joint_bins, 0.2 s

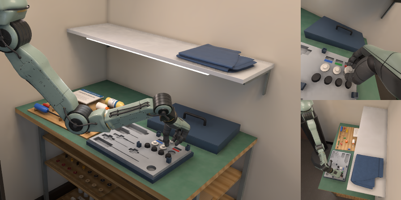R joints 12 33 81 29 -92 -34, 718 -20 885, -10 11 -99, 86 52 -3, 25, tips 20 32 149, 31 76 150, 8 77 149, -14 52 68. Torso joints 611. Base. Camera 467 -1253 1625, 11 91 -40, 99 -9 6

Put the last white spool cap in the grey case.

129 128 119 127 135 125 23 128 128 128 128 128 128 128 128 128 128 128 128 128 128 128 128
